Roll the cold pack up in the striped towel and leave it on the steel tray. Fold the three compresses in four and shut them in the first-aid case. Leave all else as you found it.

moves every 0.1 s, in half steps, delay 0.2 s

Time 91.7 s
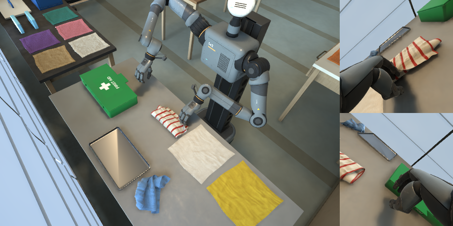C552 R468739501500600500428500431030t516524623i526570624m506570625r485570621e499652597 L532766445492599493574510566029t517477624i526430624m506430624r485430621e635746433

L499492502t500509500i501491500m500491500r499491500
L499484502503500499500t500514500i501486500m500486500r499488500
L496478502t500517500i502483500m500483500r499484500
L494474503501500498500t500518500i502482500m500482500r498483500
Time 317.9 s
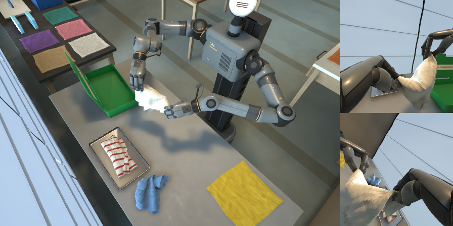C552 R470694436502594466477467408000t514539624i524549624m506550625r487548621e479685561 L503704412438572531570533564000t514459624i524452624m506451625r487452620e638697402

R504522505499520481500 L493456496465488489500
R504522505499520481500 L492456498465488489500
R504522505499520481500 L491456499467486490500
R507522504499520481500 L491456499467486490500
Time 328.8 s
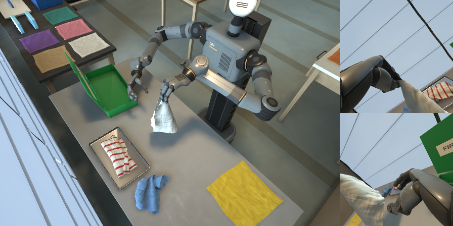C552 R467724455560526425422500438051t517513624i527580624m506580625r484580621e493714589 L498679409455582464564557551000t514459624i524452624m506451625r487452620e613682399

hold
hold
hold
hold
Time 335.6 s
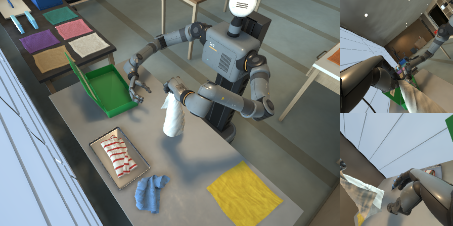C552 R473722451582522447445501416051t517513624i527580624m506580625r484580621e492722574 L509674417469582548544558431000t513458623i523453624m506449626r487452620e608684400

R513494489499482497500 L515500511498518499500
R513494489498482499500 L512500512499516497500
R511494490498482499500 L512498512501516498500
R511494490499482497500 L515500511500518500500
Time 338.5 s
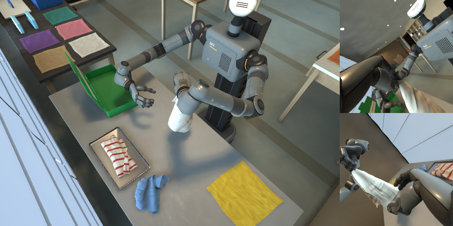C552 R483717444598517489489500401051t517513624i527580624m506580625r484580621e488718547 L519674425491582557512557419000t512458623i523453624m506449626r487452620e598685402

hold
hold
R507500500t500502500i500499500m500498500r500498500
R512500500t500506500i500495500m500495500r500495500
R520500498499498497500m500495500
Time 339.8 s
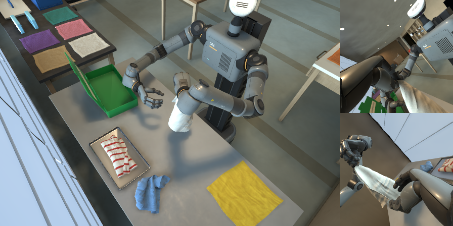C552 R497717442599514490490500401035t517522623i526573624m506573624r485575621e491724551 L519674425491582557512557419000t512458623i523453624m506449626r487452620e598685402

R540500496
R540500496499498497500
R540502496499498497500
R538502494499500497500
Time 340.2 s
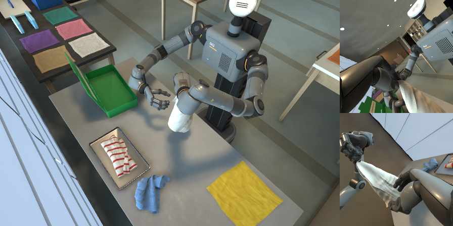C552 R506717441599511491491500400038t517519623i526574624m506574625r485575621e492726553 L519674425491582557512557419000t512458623i523453624m506449626r487452620e598685402

R534500494499500497500
R523500497499500497500
R514502499
R507500500
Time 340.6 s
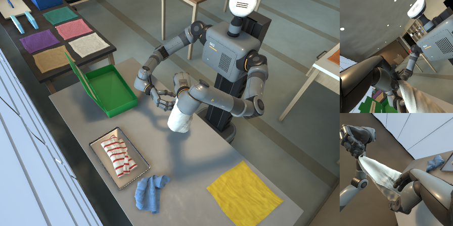C552 R513718439599509491491500400039t517519623i526574624m506574624r485575621e493728553 L519674425491582557512557419000t512458623i523453624m506449626r487452620e598685402

hold
hold
R500500500
Rt500502500i500498500m500497500r500497500
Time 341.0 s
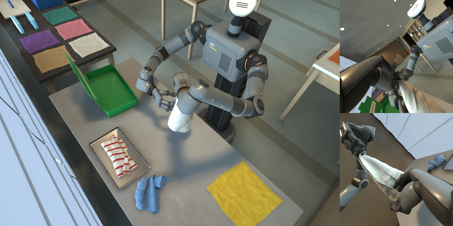C552 R515718439599509491491500400039t517519623i526574624m506574624r485575621e494728553 L519674425491582557512557419000t512458623i523453624m506449626r487452620e598685402

Rt500504500i500496500m500495500r500495500
Rt500504500
Rt500504500i500496500m500495500r500495500
Rt500503500i500496500m500495500r500495500
Rt500503500i500496500m500495500r500495500
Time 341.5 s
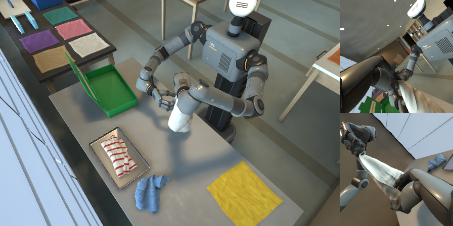C552 R515718439599509491491500400030t517523623i526570624m506569624r485570621e494728553 L519674425491582557512557419000t512458623i523453624m506449626r487452620e598685402

Rt500503500i500496500m500495500r500495500
Rt500503500i500496500m500495500r500495500
Rt500504500i500496500m500495500r500495500
Ri500496500m500495500r500495500
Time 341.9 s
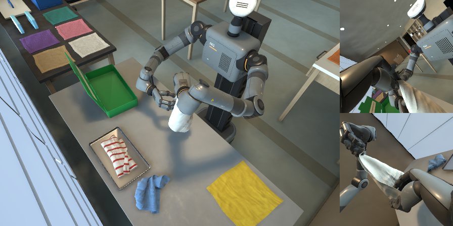C552 R515718439599509491491500400022t517526623i525566624m506564625r486564621e494728553 L519674425491582557512557419000t512458623i523453624m506449626r487452620e598685402

Rt500504500i500496500m500495500r500495500
Rt500504500i500496500m500495500r500495500
Rt500504500i500496500m500495500r500495500
Rt500504500i500495500m500495500r500495500
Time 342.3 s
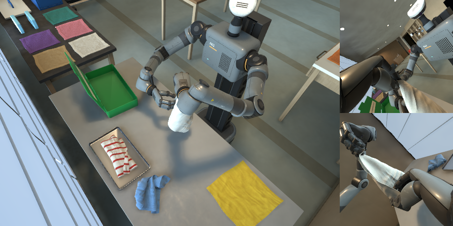C552 R515718439599509491491500400013t517530623i525561625m506557625r486558621e494728553 L519674425491582557512557419000t512458623i523453624m506449626r487452620e598685402

Rt500504500i500495500m500496500r500496500
Rt500504500i500495500
Rt499504500i500495500
Rt499504500i500495500m500497500r500497500
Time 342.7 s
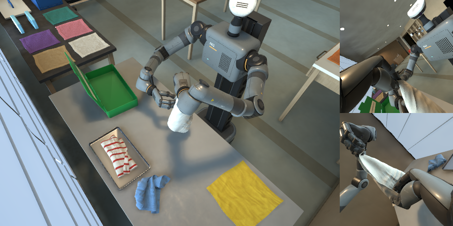C552 R515718439599509491491500400002t517535623i524555625m506552625r487552621e494728553 L519674425491582557512557419000t512458623i523453624m506449626r487452620e598685402

Rt500504500i500495499m500496500r500496500
Rt500505500i500495499
Rt500504499i500497499m500498499
Rt502517494i499490496m500494496
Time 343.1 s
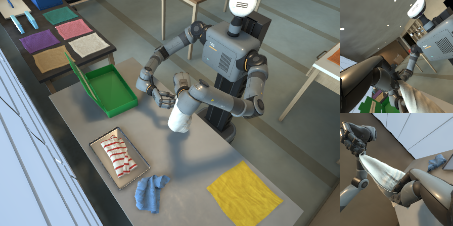C552 R515718439599509491491500400000t516537624i524552625m506550626r487549621e494728553 L519674425491582557512557419000t512458623i523453624m506449626r487452620e598685402

Rt504531486i498481492m500489494
Rt506541478i498477488m500486493
Rm500487493
hold
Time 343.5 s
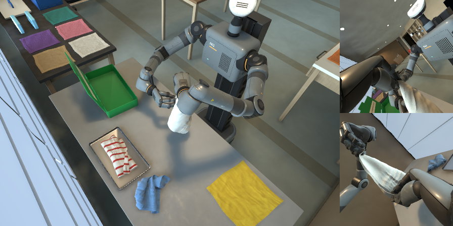C552 R515718439599509491491500400000t515537624i524549624m506549625r487548621e494728553 L519674425491582557512557419000t512458623i523453624m506449626r487452620e598685402

Rt508537480
hold
hold
hold
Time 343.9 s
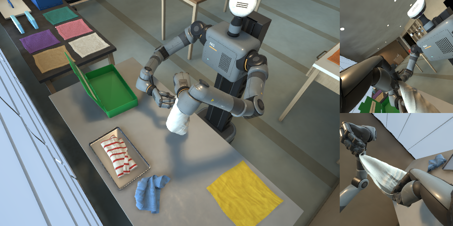C552 R515718439599509491491500400000t514541623i524548624m506551626r487548621e494728553 L519674425491582557512557419000t512458623i523453624m506449626r487452620e598685402

hold
hold
hold
hold
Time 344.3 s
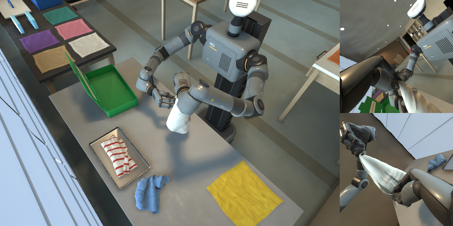C552 R515718439599509491491500400000t514541623i524548624m506551626r487548621e494728553 L519674425491582557512557419000t512458623i523453624m506449626r487452620e598685402

hold
hold
hold
hold
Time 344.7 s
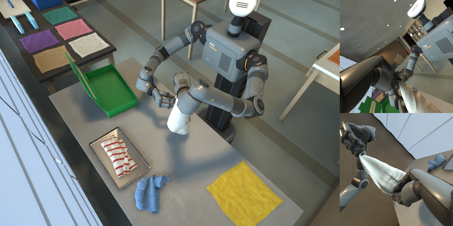C552 R515718439599509491491500400000t514541623i524548624m506551626r487548621e494728553 L519674425491582557512557419000t512458623i523453624m506449626r487452620e598685402

hold
hold
hold
hold
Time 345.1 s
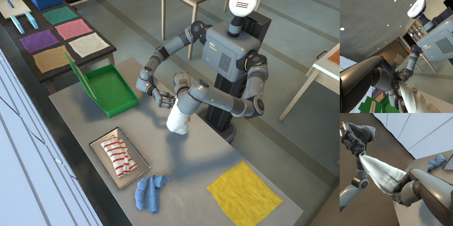C552 R515718439599509491491500400000t514541623i524548624m506551626r487548621e494728553 L519674425491582557512557419000t512458623i523453624m506449626r487452620e598685402

R497498501501502503500 L501500498498496499500
R496496502501504505500 L502502497498492499500
R495496504499504509500 L505504496498488499500
R493494505500506512500 L505504496498484499500
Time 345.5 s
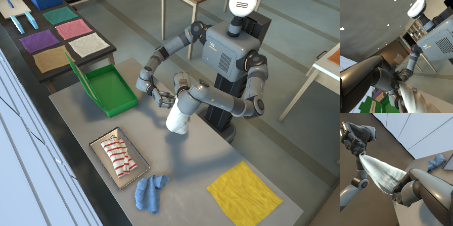C552 R514717439599511490490500401000t514541623i524548624m506551626r487548621e493728554 L519674425490582556515557419000t513458623i523453624m506449626r487452620e600685402

R491492504501508514500 L506506494498480499500e543502490
R488490505502510517500 L507506492499476497500e553498489
R487490506501512519500 L508508491498472496500
R487490506501512522500 L506510490497468498500
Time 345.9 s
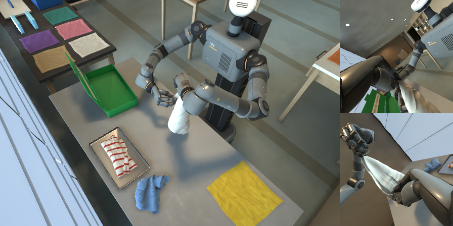C552 R512716440597519485485499401000t514541623i524548624m506551626r487548621e491724558 L520675424484583553525556421000t513458623i523453624m506449626r487452620e608685400

R485488505500512523500 L506508490497466498500
R485488505500514523500 L507510488497466498500
R487486506502514524500 L507510488497466498500
R487486506502514524500 L507512488497464498500
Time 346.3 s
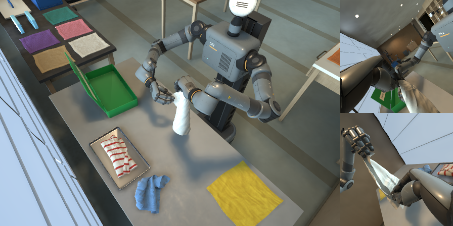C552 R508715441590537475475496403000t514541623i524548624m506551626r487548621e488719563 L521678420472585545547553429000t513458623i524452624m506449626r487452620e621685399

R485486505500514523500 L509510489497464498500
R487488506500514523500 L507510488497466498500e562472509
R488488505500514523500 L506512490497466498500t509464480e562470513
R489488503502514524500 L506512490498466496500
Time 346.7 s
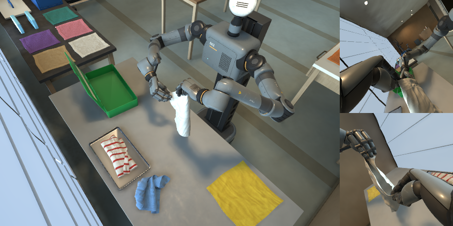C552 R505713442580551468467492406000t513541623i524548624m506551626r487548621e486712568 L522680418464586536563550441000t513458623i524452624m506449626r487452620e635682400

R489488503502514524500 L505512487498466496500
R487486502500514523500e492468514 L504510486497464498500
R490486501500514523500 L505514487497464498500
R492486502505514524500 L505512487498466496500
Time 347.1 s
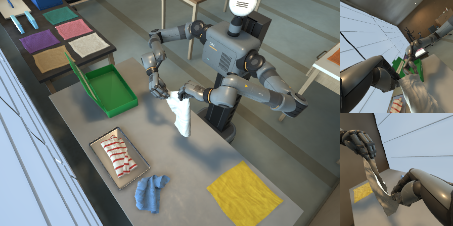C552 R502710442564566460458485410000t513541623i524548624m506551626r487548621e484706571 L523683414458588522579547461000t513457623i524452624m506449626r487452620e646675403

R493484500509516524500 L504512486500466496500
R492484498512520523500 L505514484500466496500
R493486496512520523500 L505514484500468496500
R493484496511518525500 L505514484500468496500
